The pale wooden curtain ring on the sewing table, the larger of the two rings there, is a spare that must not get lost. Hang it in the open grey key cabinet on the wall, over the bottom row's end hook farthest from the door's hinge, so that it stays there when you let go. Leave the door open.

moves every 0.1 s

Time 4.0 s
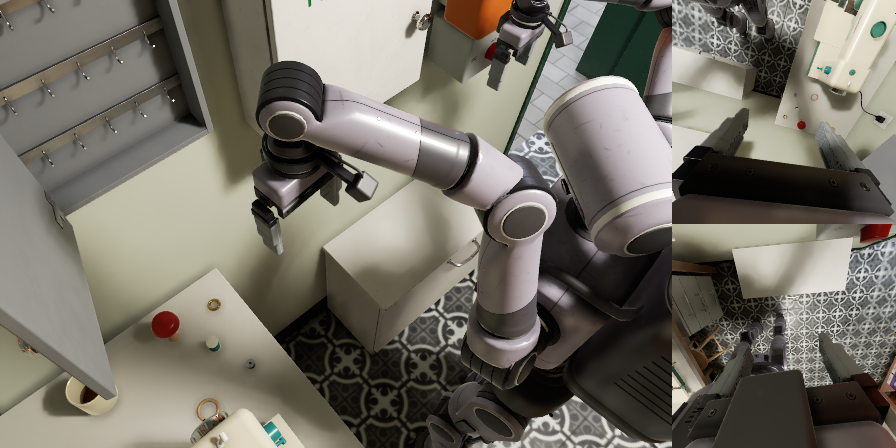C558 R590693466500600499569500573094e661650466 L490647346499600500431500427094e553628341

L500500500500500500472
L496506500500502500500
L490515501500505500500e497503508
L483526502500509500500e492507517
L476535502500512500500e489508516
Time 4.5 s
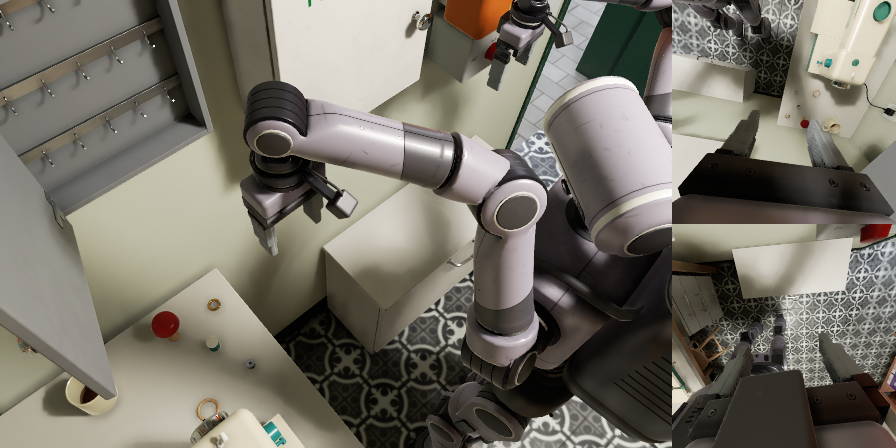C558 R590693466500600499569500573094e661650466 L484656347499600500424500435066e551629344

L473540502500513500500e486506509
L472542502500514500500e483508510
L471543502500515500500e479510511
L470544503500515500500e477511509
L471543502500514500500e476514510
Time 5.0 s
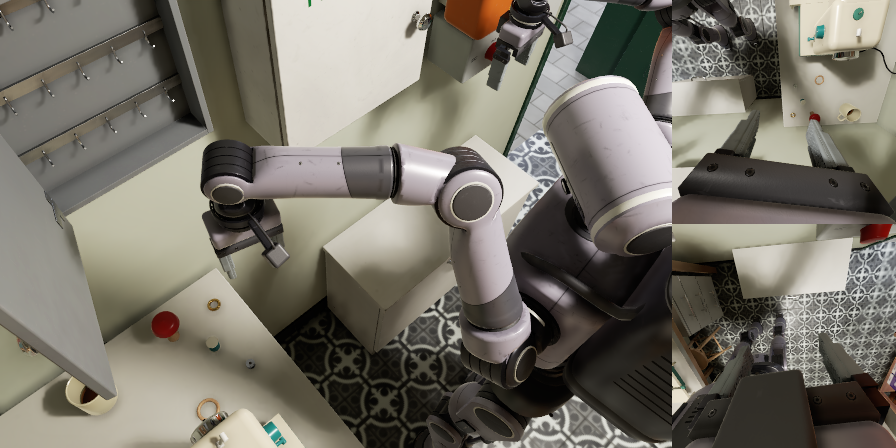C558 R590693466500600499569500573094e661650466 L468680348500600501409500458066e540634350

L471544501500515500500
L472543500500515501500
L473544499500515501500
L475545497500515501500e475518504
L476546494500515500500e474519503
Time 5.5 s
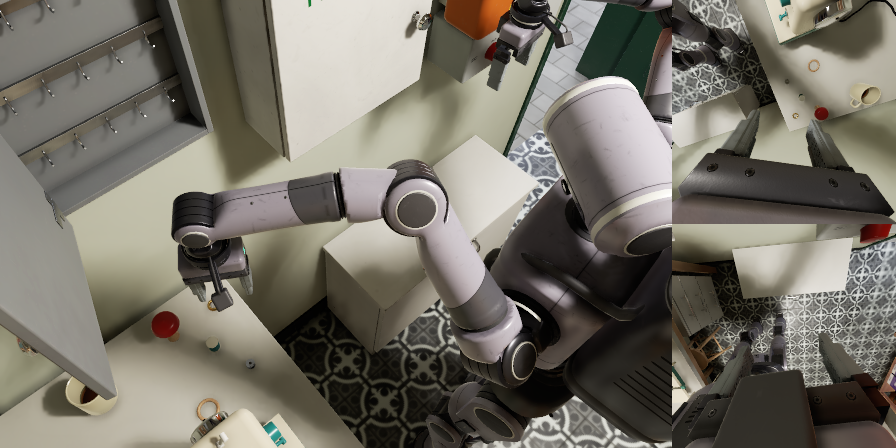C558 R590693466500600499569500573094e661650466 L453705347500600500401500486066e526643352

L478546492500515500500
L479546490500515500500e475521499
L481547488500515500500e476524500
L482547487500515501500
L483546486500515501500e477524495
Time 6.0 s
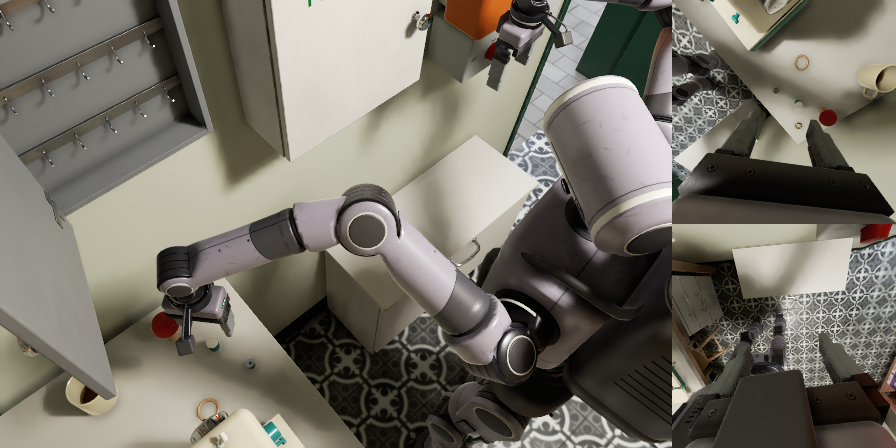C558 R590693466500600499569500573094e661650466 L442731341500600500401500515066e512655351

L485547483500515500500e477528495
L486547481500514500500e478529493
L487546481500514501500e480530493
L488546480500514501500e480533492
L488546480500514500500e481537491
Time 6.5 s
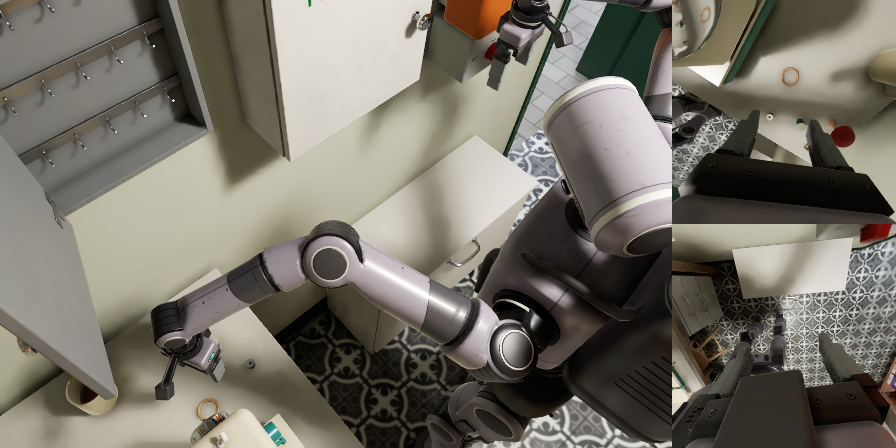C558 R590693466500600499569500573094e661650466 L434757330500600500409500542066e499672347

L488546482500513500500e483540491
L490547483500512501500e485542491
L492548487500509501500e490543492
L494546491500506500500e493543491
Re499499500 L497537495500503500500e497535494
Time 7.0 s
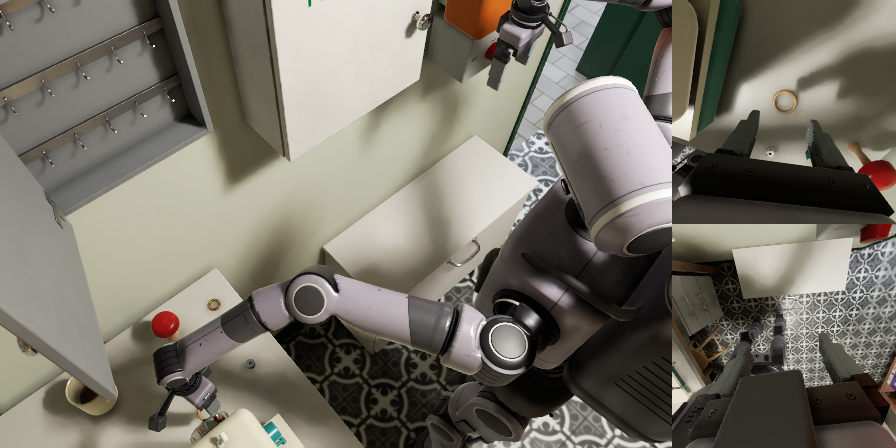C558 R590693466500600499569500573094e661650466 L430783323501600500418501557066e492696342

L499524498e499521496
L499513500500500501500e500513499
L499507501e501506500
hold
L500501500
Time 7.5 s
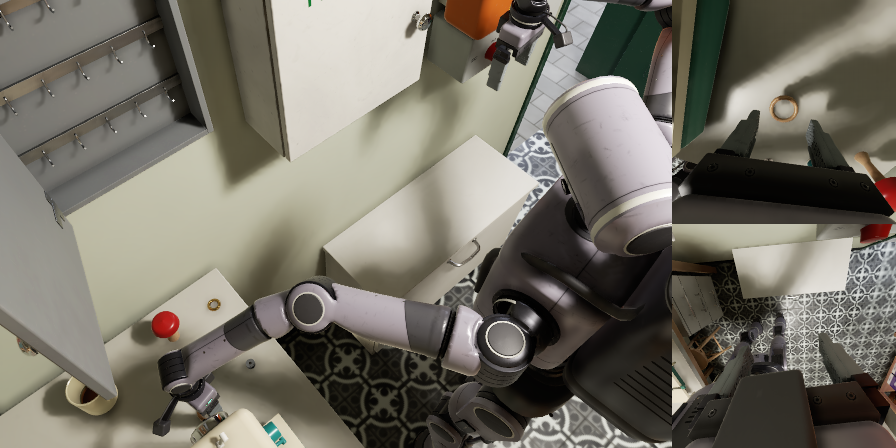C558 R590693466500600499569500573094e661650466 L429789323500600500418500558066e492703341

hold
hold
L500510499
L500519499
L499523499e501525494
L499523499
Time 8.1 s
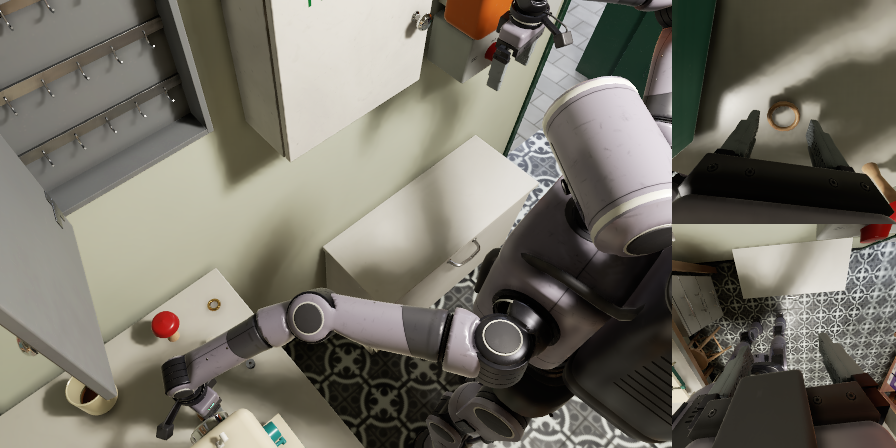C558 R590693466500600499569500573094e661650466 L429796323500600500418500558066e492710339

L500518499
L499512500
L500506501
hold
hold
L500500500500500500460
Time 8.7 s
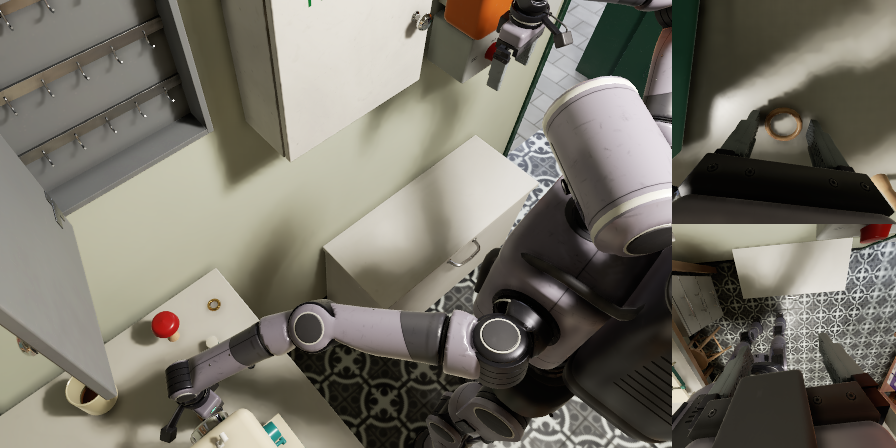C558 R590693466500600499569500573094e661650466 L429802323500600500418500558066e493716336

L500500500500500500460
L500500499500500500460
L500500500500500500460
L500500500500500500490
L500500500500500500490
L500500500500500500490
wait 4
L500489500
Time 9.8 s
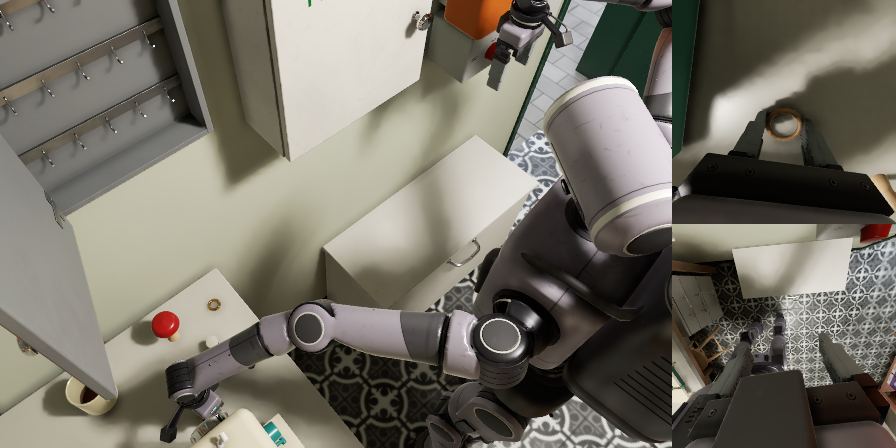C558 R590693466500600499569500573094e661650466 L429802323500600500418500558049e493716336

L500477500
L501464501
L501456501
L501451504502500501500
L502450507504500501500
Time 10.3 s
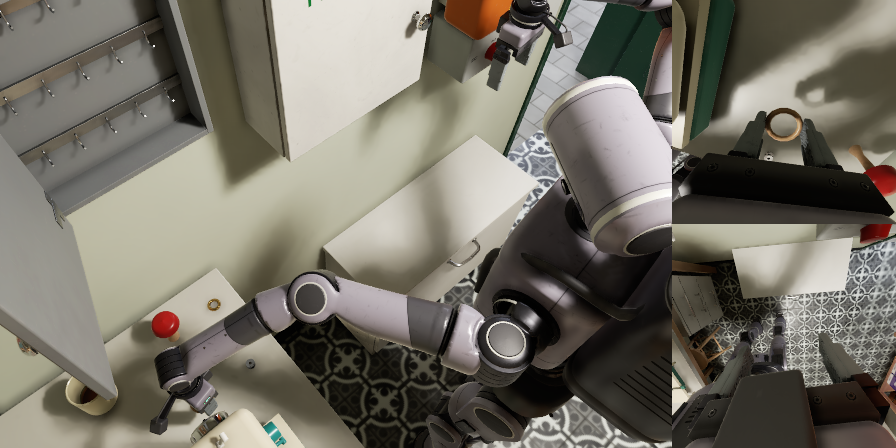C558 R590693466500600499569500573094e661650466 L429782324499600501418498558049e493699344

L504452514507499503500
L505453522510499506500
L506454526512499507500e514453510
L506455528514499507490
L506456529515498508490
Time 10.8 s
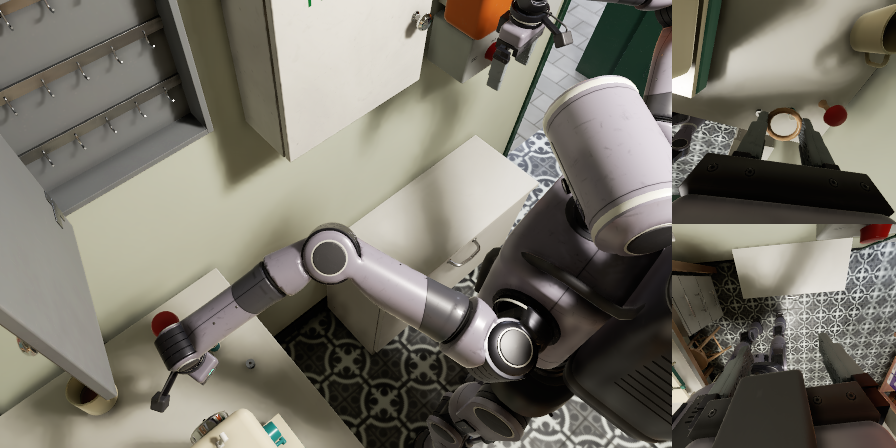C558 R590693466500600499569500573094e661650466 L432755335487597521419478554044e500674350

L506456529514498508490
L506454529514498508500
L506454529514499508500
L506455528515499508500
L506454528515498508500
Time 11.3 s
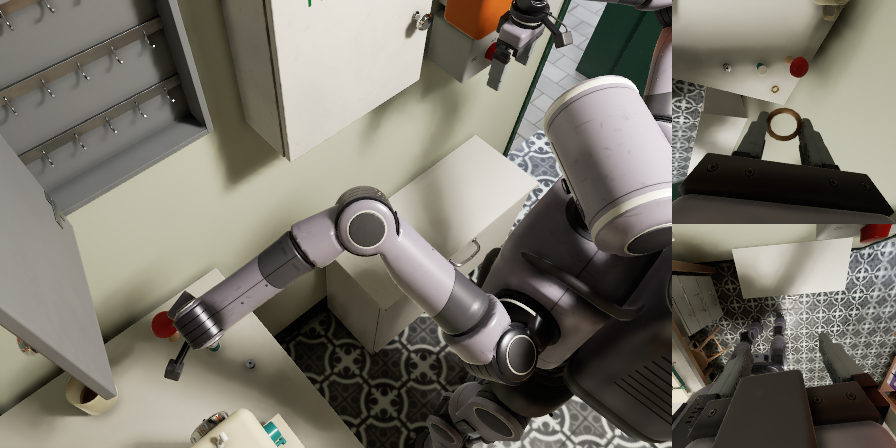C558 R590693466501600499569500573094e661650466 L436729351471584546423451541044e512655352

L506453528515498508500
L506453528514499508500e525475494
L506453528515498509500
L506453527515498509500
L506452527515498508500
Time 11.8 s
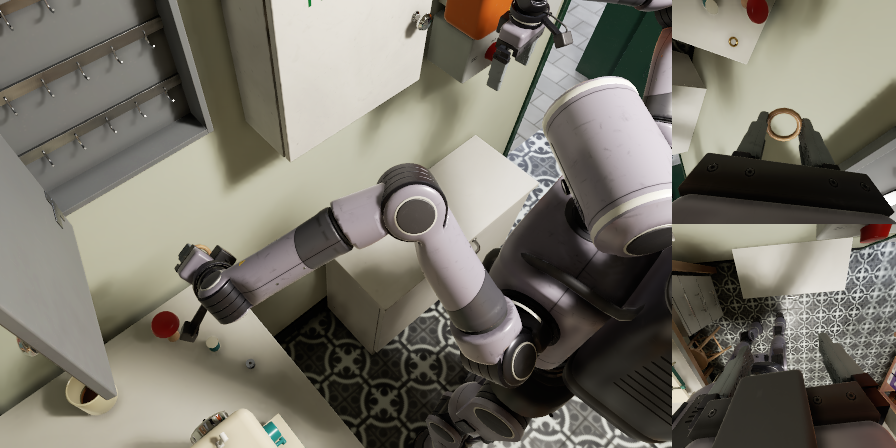C558 R590693466500600499569500573094e661650466 L439703366457562565432430521044e527641350

L506452527515498508500e523490507
L506451527515498509500e523493510
L506451527515498510500
L507452526515498509500
L507451526516499509500
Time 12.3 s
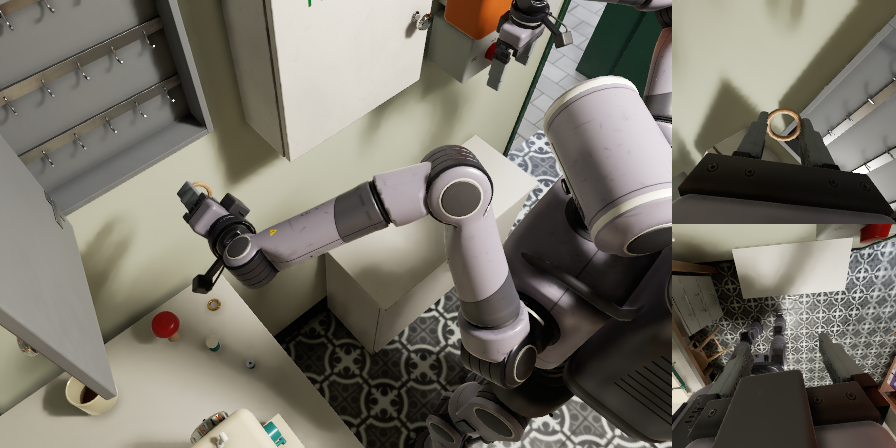C558 R590693466500600499569500573094e661650466 L443676381446533577444417496044e540636353

L507453525515499509500
L506457522513498508500
L504470515510499505500
L502481509506499504500e506497498
L501490505503499502500e503498498
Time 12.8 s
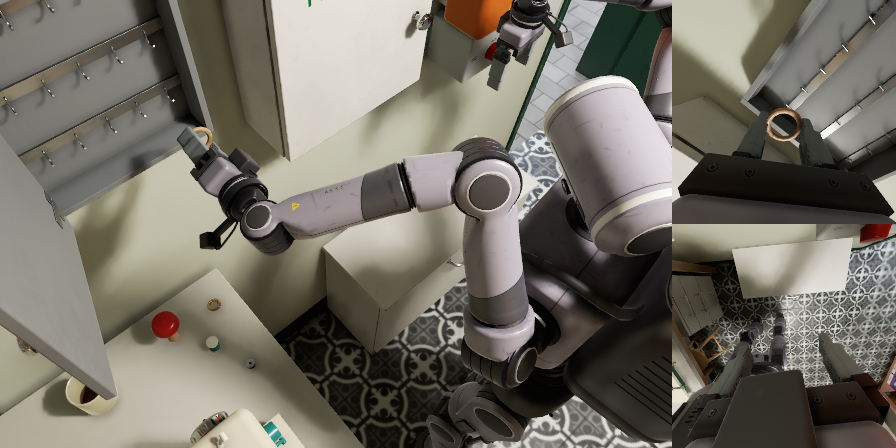C558 R590693466500600499569500573094e661650466 L446656391441509580455414477044e548634353

L501495503502500501500
hold
L500500500
L500500500
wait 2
L494501508
